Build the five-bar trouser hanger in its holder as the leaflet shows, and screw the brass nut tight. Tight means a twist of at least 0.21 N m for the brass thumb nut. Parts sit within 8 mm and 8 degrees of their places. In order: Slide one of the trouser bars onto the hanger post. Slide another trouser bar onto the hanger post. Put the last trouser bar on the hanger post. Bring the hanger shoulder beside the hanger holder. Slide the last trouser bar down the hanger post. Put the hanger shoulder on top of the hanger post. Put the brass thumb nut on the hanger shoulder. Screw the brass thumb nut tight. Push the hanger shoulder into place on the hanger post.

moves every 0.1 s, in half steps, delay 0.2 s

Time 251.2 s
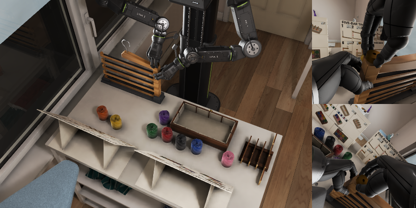C552 R496799543500600500456500410019t512524604i519554604m505556605r491536547l482535543e440725586 L496816542432564536546499589021t512480604i519446606m505446605r491464547l481465542e611787556

R494498504500530500500e539456470
hold
hold
R492500505
hold
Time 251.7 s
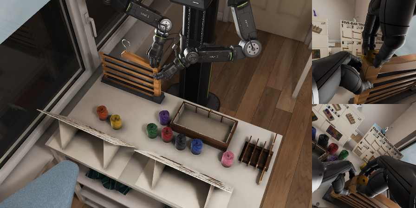C552 R496799543501600500444500417019t511524604i519553604m505557605r491536547l482535543e446718582 L496816543432564536546499589021t512480604i519446606m505446605r491464547l481465542e611787556

hold
R499498504500500500500
hold
Rt509523492
hold
R499498502500500500500
hold
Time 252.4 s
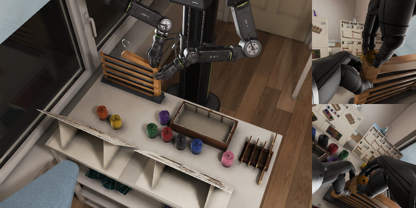C552 R497799543501600500445500416019t511524604i519553604m505557605r491536547l482535543e446718582 L496816543432564536546499589021t512480604i519446606m505446605r491464547l481465542e611787556

hold
hold
R501498503500500500500
Rt510523491i499492498
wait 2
R496500505501492503500t508519494i499494498m500487495e504484500
R492500505501482503500t503507498i499498499m500495498e503468503 Lt505457477m499520489
R492500505501482503500t499500500i500501500m500501500e500470504
Rt498499500e499482504
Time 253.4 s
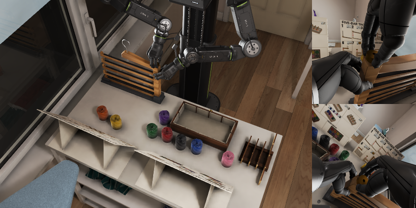C552 R496799543500600500451500413020t513523604i520554605m505557605r491536547l482535543e446716582 L496816543432564536546499589021t512480604i519446606m506446605r491464547l481465542e611787556

Rt498499500i499501500m499502500 Lm498519490
Rt499498500i499501500m500503500
Rt499495500i499504500m500505500r500500501l500500501
Rt500493500i500507500r500499503
Rt501495500i500507500l500498504
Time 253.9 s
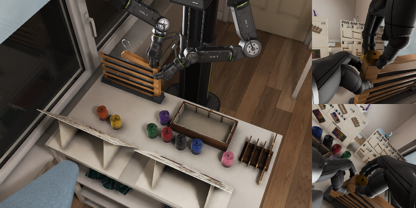C552 R495800544500600500454500411029t511518604i519559605m505562605r491536547l482535543e446714582 L496816543432564536546499589021t512480604i519447606m507446605r491464547l481465542e611787556

R501498503t501499500i500503500m501500500r500498505l500499503
R501498503500486500500t501499500i500502500m500502500r500500504l501498503
R502498501500470500500r500500503l501499503
R502498501500456500500r500500502l501499503e482484519
R503498503500450500500r500500502e474488524
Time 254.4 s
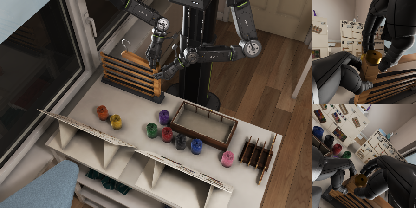C552 R495799544500600500460500408037t512515604i520564605m505564605r491535553l482533548e445713583 L496816542432564536546499589021t512480604i519447606m507446605r491464547l481465542e611787556

R503498503500450500500e465502532
R505498504500450500500r500500501e459514536
R503498503498462499500
Rr500499501
hold
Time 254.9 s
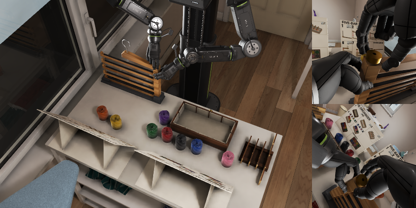C552 R496799544500600500494500400038t513514604i520565605m505565605r491534555l482532550e438713589 L496816543432564536546499589021t512480604i519447606m507446605r491464547l481465542e611787556

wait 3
Rt500502500i500499500m500498500
Rt500505500i500495500m500495500 Lt506457477
hold
Rt500505500i500495500m500495500
Rt500504500i500495500m500495500
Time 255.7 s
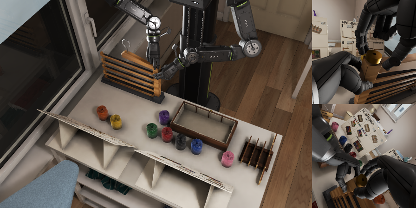C552 R496799544500600500497500400032t513517604i520562605m505562605r491534556l482532550e437714590 L496816542432564536546499589021t512480604i519447606m507446605r491464547l481465542e611787556

Rt500504500i500495500m500495500
Rt500504500i500495500m500495500
Rt500500499i500499500m500499500
Rt501508498i500496499m500496498r500500499
Rt502517494i499492497m500492496r500500497l500501498
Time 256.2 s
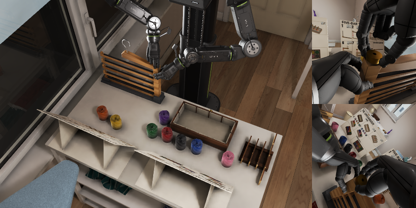C552 R496799544500600500497500400021t513523604i520556605m505556605r491534555l482533549e437714590 L496816543432564536546499589021t513480604i519447606m507446605r491464547l481465542e612787556

Rt502524492i498488496m500488495l501500498
R501498503500512500500l501500498
R499498502500526500500i498488496r500500498l501500498
R499498502500536500500t503522492r500500498
R499498502500542500500t504522492m499488495r500500498l500500498
R499498502500544500500
R497498503500542500500t507522492r500500498l500500498e523514479
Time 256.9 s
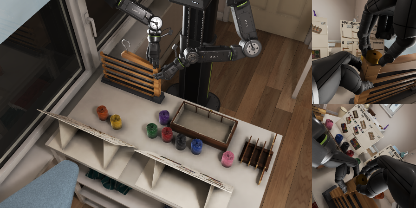C552 R496799544500600500483500401020t510524604i520555605m506556605r492533552l483533546e439716588 L496816542432564536546499589021t513480604i519447606m507446605r491464547l481465542e611787556

R499498504500532500500 Lt506456476
Rt510522492i498489497r500501498
hold
R496498505
hold
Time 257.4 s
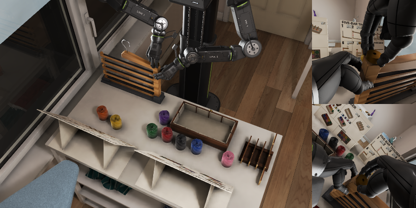C552 R496799543500600500461500408019t511524604i520554605m505556605r492534549l482533544e442718585 L496816542432564536546499589021t513480604i520447606m507446605r491464547l481465542e611787556

Rr500501499l500501499
R496500505501506503500
R496500505502518501500e516486487
R494498504500524500500e526484482
Rt507522492r500501499l500501500
hold
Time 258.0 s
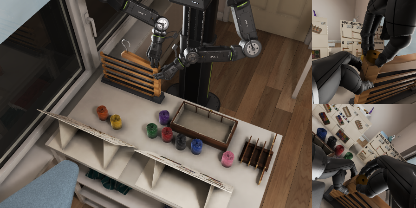C552 R496799544500600500456500410019t512524604i520554605m505557605r492535548l482534543e444717583 L496816542432564536546499589021t513480604i519447606m507446605r491464547l481465542e611787556

R493500506
hold
Li497526488m497520490
R499498504500500500500
hold
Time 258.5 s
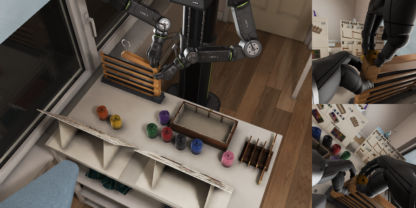C552 R496799543500600500452500412019t511524604i520554605m505557605r492536547l482535543e445716582 L496816543432564536546500589021t513480604i519446606m505446605r491464547l481465542e611787556

hold
Rt509522492m499486494 Li498525488m505521489
R501498503500500500500
hold
hold
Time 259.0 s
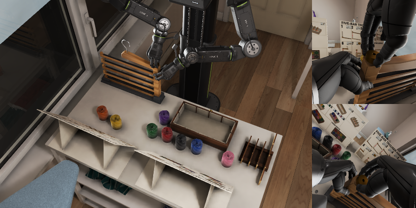C552 R496799543501600500452500412018t512524604i520553605m504557605r492536547l482535543e445716582 L496816542432564536547500589021t513480604i520447606m503446605r491464547l481465542e611787556

Li495526488m500520490
hold
R501498503500500500500
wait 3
R496500505499492502500t505515495i499494498m501491496
R492500505501482503500t501504499i500499499m500498499
R492498505502482501500t500499500i500501500m500501500
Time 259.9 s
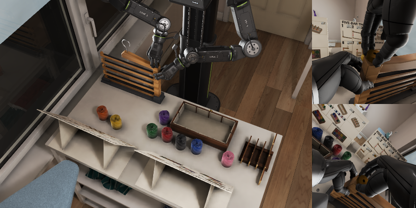C552 R497799543501600500453500412018t513524604i520553605m504557605r492536547l482535543e445716582 L496816542432564536546499589021t514480604i521447606m506446605r491464547l481465542e612787556

R493498506t499499500i500501500m499501500
R496498505500496500500t499498500i499501500m499502500
Rt499498500i499501500m500503500
R499500504t499493500i499506500m500507500r500500501l500500501
Rt499493500i499508500m501505500r500499504l500499503
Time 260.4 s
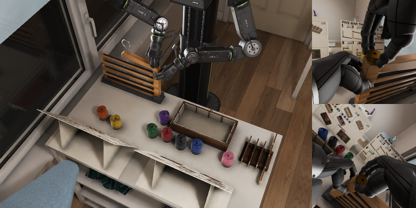C552 R496799544500600500462500408024t514521604i520557605m504559605r492536547l482535543e443715584 L496816542432564536546499589021t514480604i521447606m506446605r491464547l481465542e612787556

Rt499498500i500506500m501500500r500499503l500499502 Lt504457477i495525488m498519490
R501486503t500496500i500505500m501502500r500498505l501499504 Lt501478493i497513496m499509496
R501464503t500493500i500506500m501506500r500499504l500500503 Lt500501500i499500500m499500500
R498442506499496497500i500505500r500499504e488456521 Li500499500m499499500
R492430510498490495500e473446539 Lt500501500i500498500m500499500
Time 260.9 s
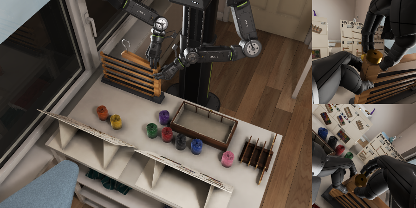C552 R495798544500600500462500408037t512515604i520565605m505564605r492534552l482533547e443714585 L496816542432564536546499589022t513481604i521446606m506446605r491464547l481465542e612787556

R483428517497480490500l501499502e456446560 Lt500501500i500498500m500498500
R474432522499470485500e443452583 Lt500502500i500497500m500497500
R471438525498464482500 L510496497t500505499i500492499m500491499r500500501l500500501
R468442528499462480500 L528492489t500509499i500488499m500487499r500502505l501502503
R470444529499462480500 L544482480t500507500i499489499m500489500r500501504l501502505
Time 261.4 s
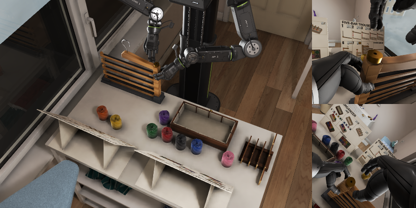C552 R492783547507600500476501403048t512509604i520569605m506570605r492533555l482533550e434703598 L496816542432564536546499589032t513485605i521441606m506440606r491464547l481465543e612786556

R470444529499462480500e446492614 L556474476499500497500m500494500r500502504l501503504
R470444527497462480500e450506616 L562460472495500492500t499501500r500502503l500501504
R470444527497460480500e458514610 L565440469492500486500r500501503
R477454521496468483500 L565424469491500479500
R487470512 L564416471488500476500l501500501
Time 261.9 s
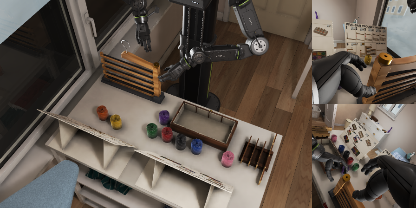C552 R486773552520598502502502400048t512509604i520569605m506570605r492533555l482533550e423701622 L506811537434567534546500589049t513492604i520430605m506430605r492467553l482468548e622778551

L564412471488502476500r500500501
R499496502501498498500 L567410470488502476500r500500501
R502500501 L554428476491502479500
L533456487494500487500
hold
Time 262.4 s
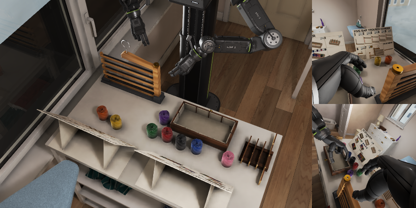C552 R484768554526597503513500401048t512509604i520569605m506570605r492533555l482533550e421702628 L520794530446579528546500589049t512492604i520430605m506430605r492467555l482468550e631762543

hold
hold
hold
hold
hold
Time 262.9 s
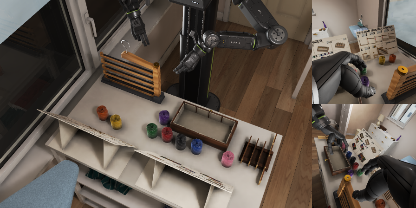C552 R484768554526597503513500401048t512509604i520569605m506570605r492533555l482533550e421702628 L523790529449582527546499589049t512492604i520430605m506430605r492467555l482468550e632760542

L499498502
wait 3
R503498497507512509500t500504500i500497500m500497500 L481526512503500508500t500497500i500503500m500503500
R508498490514522518500t500505500i500498500m500498500 L459552523507500515500t501491500i500504500m499504500
R511500487519532524500t501513499i500494500m500494499r500501499l500500499 L444574530509500521500t500497500i500502500m500502500e463566524
R512502485521534525500t500501500i501500500m500499500r500500501l500500501 L440580533511500521500t500492500i500504500m500504500
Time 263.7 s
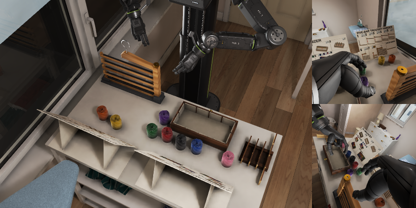C552 R484768553522597506508504400044t513511604i520568605m506568605r492533555l482533550e422700625 L519794530447580528546499589044t513489604i520432605m506432605r492467555l482468550e630764543

R511506487519538524500t500509499i500495499m500495499r500500499l500500499 L440582533510500523500t500502500i501500500m500501500
R511508489517538523500t500496501i500499500m500500501r500500501l500500501 L440580535510500523500m499500500
R507516494514540525500 L440568533510500519500i500499500m500499500
R503524497512540524500i500501501e553478428 L443554532507500515500m500499500
R493538502506542524500t500498500i500501500e546492434 L451536527
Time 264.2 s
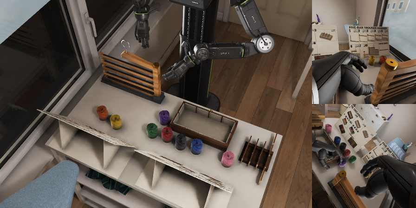C552 R486770551508598516479517404036t513516605i520564605m506565605r492534555l482533550e431692609 L506810537435568535547499588041t513487604i520433605m505434605r492467555l482468550e621778551

R483556506499540521500e535510443 L459522523
R466578517487534518500e512538457 L464512521
R452596525476526512500e488562476 L467508520500498500500
R453600527474516507500e475576488 L477504515
R463596524478508502500e475580493 L488502510
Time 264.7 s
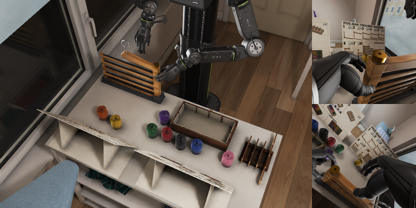C552 R481783552498599512451509413039t513514605i520565605m506565606r492534556l482533551e437696598 L497816541432564536547500588042t513488604i520433605m505433605r492467555l482468550e613786555

R478584517e482572491
R490572509e495562485
R499560504497500501500e500548483
R501550503e501540485
R501532503e504526489
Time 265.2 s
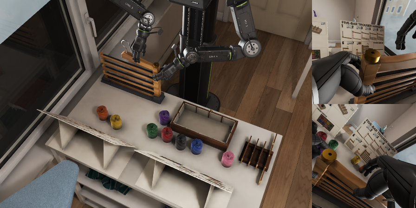C552 R475801554497600503448501414039t513514605i520565605m506565606r492534556l482533551e433710596 L496816542432565535546500589042t513488604i520433605m505433605r492467555l482468550e611787556

R500516504
hold
hold
hold
hold
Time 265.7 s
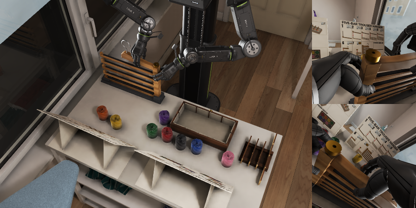C552 R475805555497600502448500414039t513514605i520565605m506565606r492534556l482533551e434713594 L496816542432565535546500589042t513488604i520433605m505433605r492467555l482468550e611787556

hold
Rt500503500i500498500m500496499 Lt500497500i500503500m500503500
Rt500505500i500495500m500494499 Lt500495500i500505500m500505500
Rt500505500m500494500
Rt500505500i500495500m500495500 Lt500496500i500505500m500505500
Rt500504500i500496500m500495500 Lt500496500i500504500m500505500
Rt500504500i500496500m500495500 Li500504500m500505500
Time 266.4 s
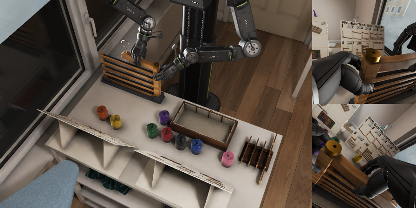C552 R475805555497600502448500414028t513519605i520560605m506559605r492534556l482533551e434713594 L496816542432565535546500589032t513483604i520439605m505438605r492467555l482468550e611787556

Rt500505500i500496500m500495500 Lt500497500i500504500m500505500
Rt499505500i500495500m500495500 Lt500497500i500504500m500505500
Rt499500500m499500500 Lt500501500i500505500m501500500
Ri500495500m500501499 Lt500495499i500502499m500503499
Rt501509498i500498499m500496498l500500499 Lt501483496i499506498m500507497r500499499l500499499
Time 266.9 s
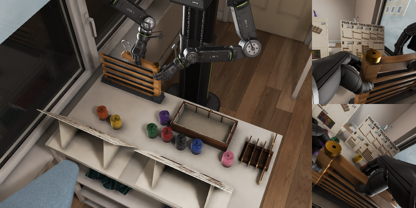C552 R475805555497600502448500414020t513522605i520554605m505554606r492534556l482533551e434713594 L496816542432565535546500589026t513482605i520444605m505443606r492467555l482468550e611787556

Rt502521493i499493497m500490496r500500498l500500498 Lt502472491i498511496m499512495r500500497l500500498
Rt503530488i498488495m499486494 Lt503471489i498513496m499514494l501500498
Rt503530487i498486495m499485494r500500497l501500498 Li498514496m499515494r500500498l501500498
Rl501500498 Lt503472490r500500498l501500498
R500498500500498500500m499485493r500500498 Li498515495r500500498l500500498
R499498497500494500500r500500498l500500498 Lr500500498l500500498
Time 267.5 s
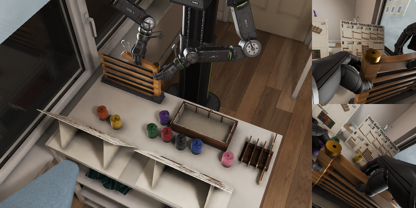C552 R475805555497600502448500414016t513525604i520554605m506553605r492534553l483533548e434713594 L496816542432565535546500589022t513479604i519444605m505444605r492466552l483467547e611787556

R498498495498492499500r500500498l500500498
R498498495498492499500 Lt503472489r500499498l500499498
R498498495500492500500r500500498l500500498
R498498495500492500500e492506510
Rr499500498l500501498e492510510
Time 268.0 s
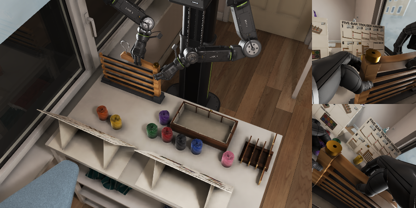C552 R475805554497600502453500412016t513524604i520553605m505553605r492534550l482533545e433713595 L496816542432565535546500589022t513479604i519444605m505444605r492466549l482466544e611787556

Li499515495r500499499l500499499
hold
Rr500501499l500501499
hold
Lt502473489r499499499
R500500500500498500500
R499500497500496500500e493508508
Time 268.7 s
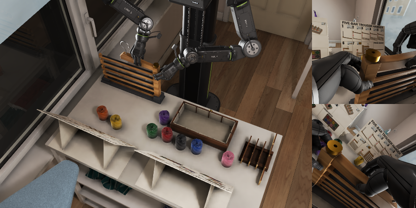C552 R475805553497600502455500411016t513524605i520553605m505552605r492534548l482535543e432714596 L496816542432565535546500589022t513478604i520444605m505444605r492465547l482465543e611787556

R498498495500494500500r500501499e489510513
R498498495498492499500e491514514
Re491512512
R499498497497496501500
hold
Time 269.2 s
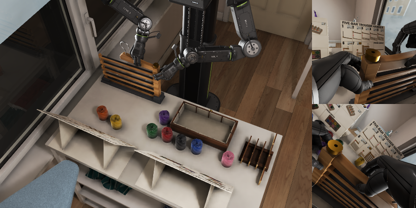C552 R474805553497600502458500409016t514523605i520553605m505552604r492535547l482535543e430716599 L496816542432565535546500589022t513478604i520443605m505443605r491464547l482465543e611787556

hold
hold
R502500501500502500500t500516495i499494498m500494497 Lt501474490m499516493
R502500501500504500500t500501500i500499500m500499500
R501498503500506500500t500499500i500501500m500501500
R502498505t500499500i500502500m500502500
